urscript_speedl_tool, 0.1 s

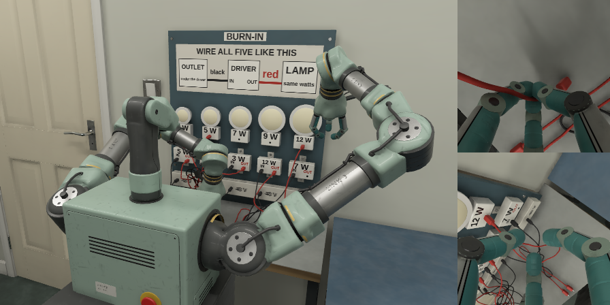R 305 210 961, 18 83 53, -26 56 -79, 23, tips 0 -19 147, 17 10 146, -17 10 147. L -57 525 1027, -9 96 26, 40 -21 89, 0, tips 0 5 147, 5 -4 149, -5 -4 148. Base. Camera 583, 1 28 96, 100 -2 0

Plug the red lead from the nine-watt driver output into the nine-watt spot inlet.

speedl(in_tool([0.000, 0.000, 0.000, 0.00, 0.00, 0.00]), a=5) # right
rq_move(214) # right
set_thumb([0.000, 0.000, 0.000]) # right
set_index([0.000, 0.000, 0.000]) # right
set_middle([0.000, 0.000, 0.000]) # right
speedl(in_tool([0.016, -0.056, 0.009, 0.07, -0.15, 1.22]), a=5) # left
rq_move(184) # left
set_thumb([0.000, 0.000, 0.000]) # left
set_index([0.000, 0.000, 0.000]) # left
set_middle([0.000, 0.000, 0.000]) # left
set_base([0.000, 0.000, 0.00])
